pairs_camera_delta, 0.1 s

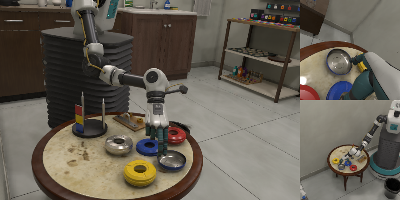R 34 149 898, -6 93 35, 11 36 -93, 96, tips 15 -12 123, 23 104 125, 6 106 126, -10 41 61, -22 40 55. Base. Camera 1030, 6 -92 -38

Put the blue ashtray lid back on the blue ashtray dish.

position x=-26 y=-16 z=+27 rotation rx=-0.2 ry=+2.4 rz=+1.1 grip=-1 thumb thumb_x=+0 thumb_y=+0 thumb_z=+0 index index_x=+1 index_y=+1 index_z=+0 middle middle_x=+0 middle_y=+0 middle_z=+0 ring ring_x=+0 ring_y=+0 ring_z=+2 little little_x=+0 little_y=+0 little_z=+2
